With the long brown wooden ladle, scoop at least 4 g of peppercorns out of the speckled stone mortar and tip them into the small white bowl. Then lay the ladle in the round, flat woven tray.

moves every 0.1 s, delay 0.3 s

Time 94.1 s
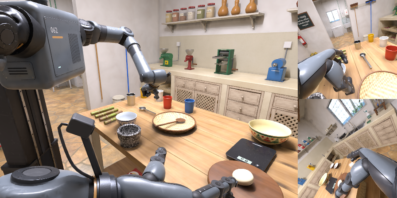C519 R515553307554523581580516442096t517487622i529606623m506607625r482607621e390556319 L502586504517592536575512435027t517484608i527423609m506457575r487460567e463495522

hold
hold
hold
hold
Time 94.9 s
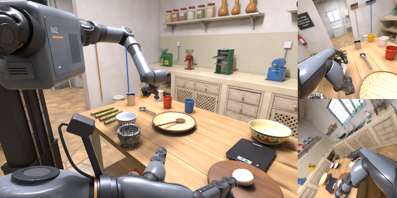C519 R515553307554523581580516442096t517487622i529606623m506607625r482607621e390556319 L502586504516592536575512435027t517484608i527423609m506457575r487460567e463496521

hold
hold
hold
hold
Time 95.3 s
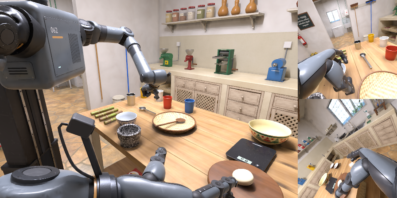C519 R514553307554523581580516442096t517487622i529606623m506607625r482607621e390556319 L502586504516592536575512435027t517484608i527423609m506457575r487460567e463496521

done
